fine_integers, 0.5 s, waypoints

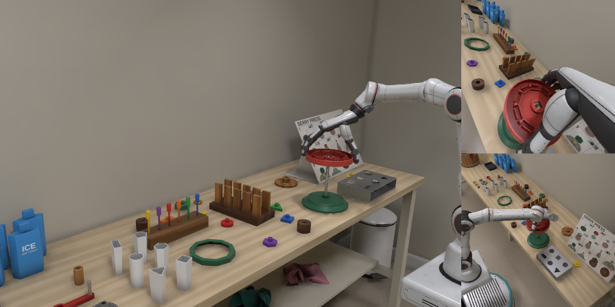R 638 -15 201, -6 15 -99, 81 59 4, 136, tips 22 -32 166, 30 166 166, 6 165 169, -18 159 168, -40 156 140. Base. Camera -436 1401 734, 73 -62 -29, -64 -77 2
63770,-1519,20105,-13620,-26878,-1635,13630,2209,-3216,16619,3006,16588,16641,555,16475,16894,-1765,15855,16799,-4023,15622,13968,0,0,0

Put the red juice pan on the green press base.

63974,-1633,10039,-13078,-25615,-2555,13630,1883,-1713,17118,2837,15007,17237,651,15207,17180,-1578,15034,17027,-4034,15725,13928,-2,0,-1
